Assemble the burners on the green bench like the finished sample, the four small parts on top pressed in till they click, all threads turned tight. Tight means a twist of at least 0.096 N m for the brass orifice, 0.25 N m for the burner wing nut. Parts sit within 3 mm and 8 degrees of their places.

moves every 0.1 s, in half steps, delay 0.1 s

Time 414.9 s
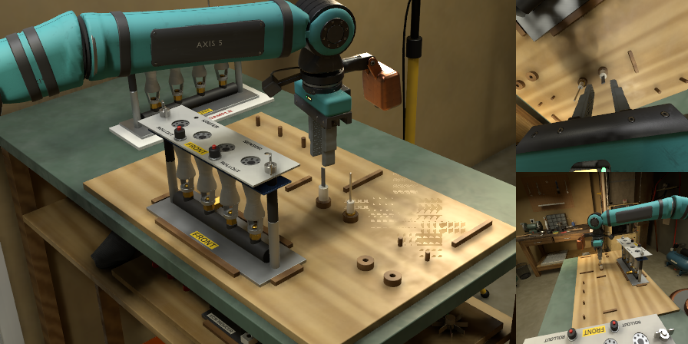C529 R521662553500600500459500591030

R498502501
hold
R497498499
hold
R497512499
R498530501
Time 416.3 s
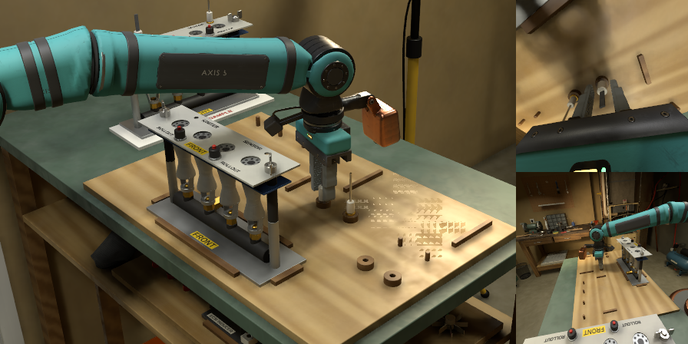C529 R521679554500600501459499591030

hold
R500498500499500498470
R497498499
hold
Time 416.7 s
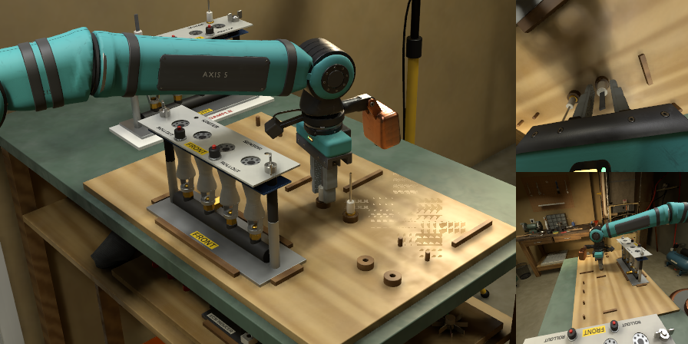C529 R521680554500600500459500591018

hold
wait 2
R497476499
R494450499
R481414500
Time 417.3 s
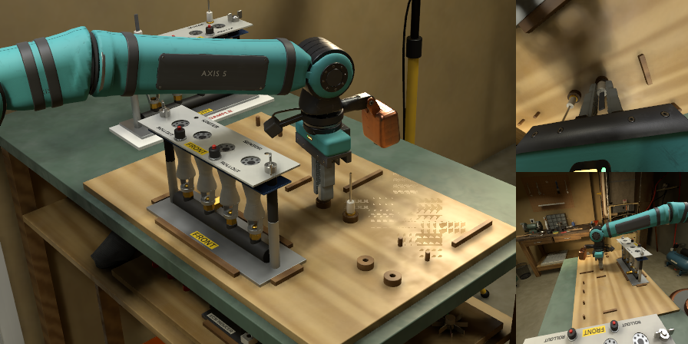C529 R521679554501600500459500591015

R466392502
R441382503
R423382505
R406390504
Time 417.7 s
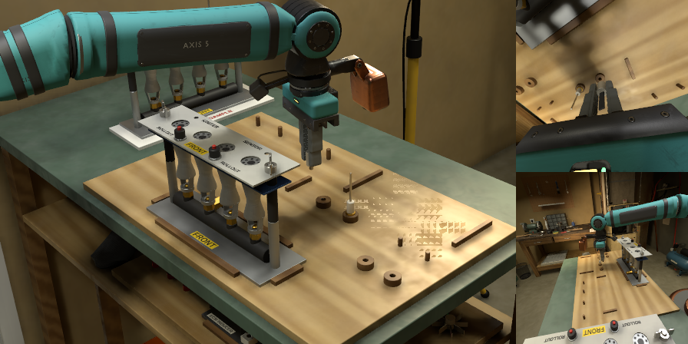C529 R514661554501600500459500591015

R395398505
R387406506
R382416507
R378426507
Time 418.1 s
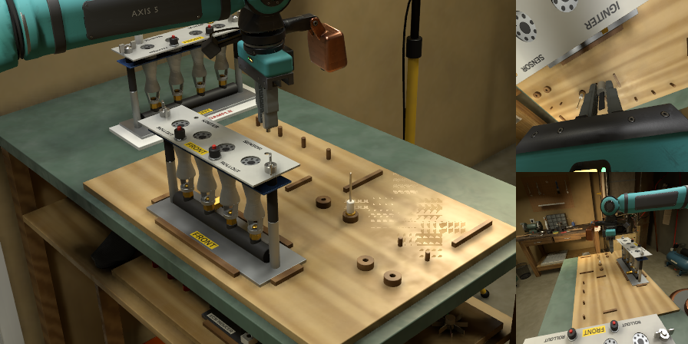C529 R498645555501600500459500591015

R378436507
R387458506
R407480505
R437504504
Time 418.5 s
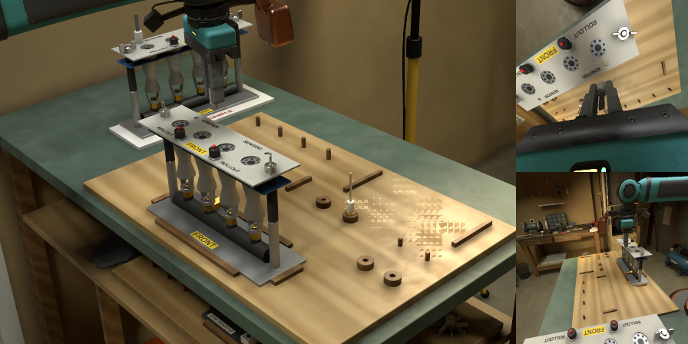C529 R475633556501600500459501591015

R465518500
R484518500
R494510499
R497502499
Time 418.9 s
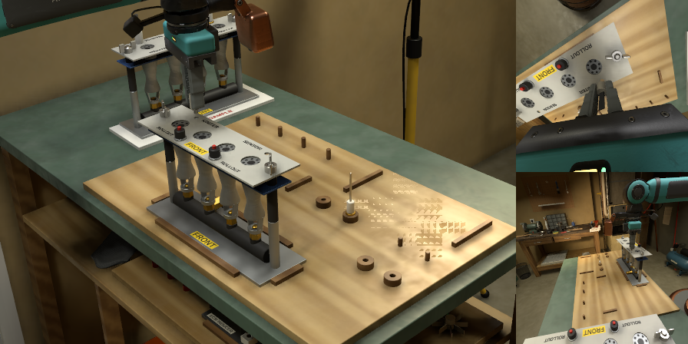C529 R469636557501600500459500591015

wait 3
R499502498
R500504500
R500508500
R500508500
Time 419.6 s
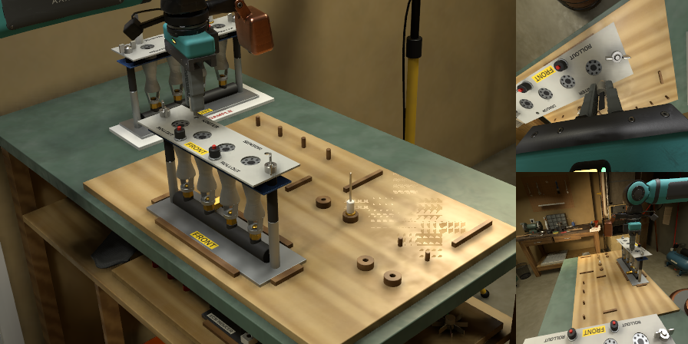C529 R469637557501600500459500591015

R497510499
R497510499
hold
R499504498
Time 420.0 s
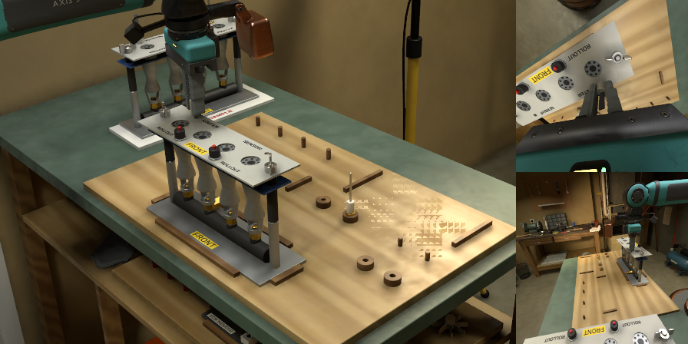C529 R469639557501600500459500591015

hold
hold
hold
R497502499
R497508499
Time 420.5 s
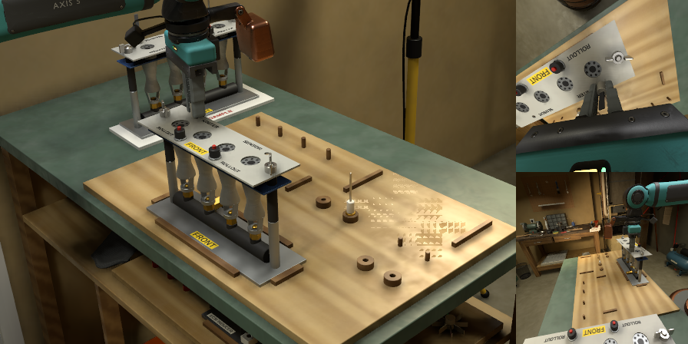C529 R469639557501600500459500591015

R499510498
R499514498
R499518498
R499520498
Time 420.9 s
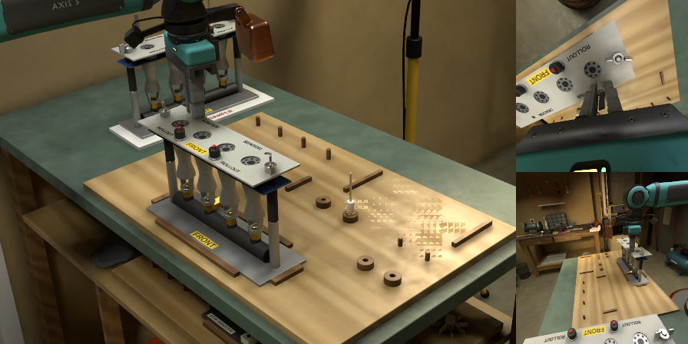C529 R469640557501600500459500591015

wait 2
R499512498
R497504499
R497498499
R497494499
